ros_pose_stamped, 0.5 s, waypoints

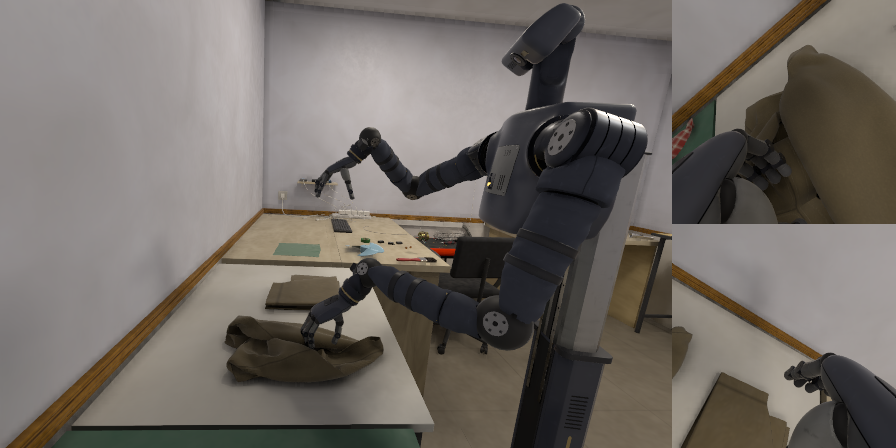R 546 -262 416, 0 0 -100, 100 0 0, 96, tips 15 -12 123, 21 106 124, 4 106 125, -13 107 122, -28 104 102. L 520 61 69, 0 -1 -100, -98 -20 0, 44, tips 15 -17 124, 21 -76 126, 4 -77 125, -12 -77 122, -27 -79 109. Base. Camera 430 800 532, 10 -98 -20, -99 -11 6
right_pose: {position: {x: 0.5462, y: -0.2621, z: 0.4160}, orientation: {x: -0.707, y: -0.707, z: 0.000, w: 0.000}}
right_gripper: {position: 0.0960}
right_thumb: {thumb_x: 0.0149, thumb_y: -0.0120, thumb_z: 0.1231}
right_index: {index_x: 0.0211, index_y: 0.1056, index_z: 0.1242}
right_middle: {middle_x: 0.0039, middle_y: 0.1063, middle_z: 0.1253}
right_ring: {ring_x: -0.0126, ring_y: 0.1067, ring_z: 0.1216}
right_little: {little_x: -0.0282, little_y: 0.1043, little_z: 0.1022}
left_pose: {position: {x: 0.5196, y: 0.0607, z: 0.0693}, orientation: {x: 0.774, y: -0.633, z: 0.003, w: 0.002}}
left_gripper: {position: 0.0442}
left_thumb: {thumb_x: 0.0153, thumb_y: -0.0172, thumb_z: 0.1244}
left_index: {index_x: 0.0208, index_y: -0.0761, index_z: 0.1256}
left_middle: {middle_x: 0.0043, middle_y: -0.0766, middle_z: 0.1255}
left_ring: {ring_x: -0.0124, ring_y: -0.0767, ring_z: 0.1218}
left_little: {little_x: -0.0275, little_y: -0.0793, little_z: 0.1092}
base: {forward: 0.0000, left: 0.0000, turn_left: 0.000}

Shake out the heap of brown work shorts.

right_pose: {position: {x: 0.5461, y: -0.2621, z: 0.4161}, orientation: {x: -0.707, y: -0.707, z: 0.000, w: 0.000}}
left_pose: {position: {x: 0.5203, y: 0.0606, z: 0.0614}, orientation: {x: 0.776, y: -0.631, z: 0.002, w: 0.002}}
left_gripper: {position: 0.0438}
left_thumb: {thumb_x: 0.0152, thumb_y: -0.0172, thumb_z: 0.1244}
left_index: {index_x: 0.0208, index_y: -0.0760, index_z: 0.1256}
left_middle: {middle_x: 0.0043, middle_y: -0.0773, middle_z: 0.1255}
left_ring: {ring_x: -0.0124, ring_y: -0.0768, ring_z: 0.1218}
left_little: {little_x: -0.0274, little_y: -0.0791, little_z: 0.1092}
